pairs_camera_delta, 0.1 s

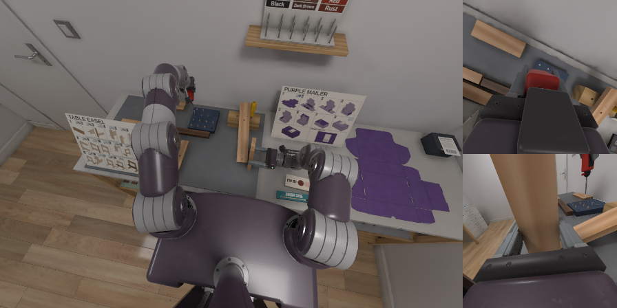R 103 8 897, -98 -16 8, 18 -87 46, 70. L -229 -344 947, -5 -7 100, 100 -8 4, 46. Base. Head 10 62. Camera 918, 0 -47 -88

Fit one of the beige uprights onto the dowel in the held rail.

R: position x=-1 y=+0 z=+0 rotation rx=-0.1 ry=-0.2 rz=+0.0 grip=-10 | L: position x=+1 y=+0 z=-1 rotation rx=-0.1 ry=+0.1 rz=+0.0 grip=-10 | base forward=+0 left=+0 turn_left=+0.0 | head pan=+0.1 tilt=+0.0
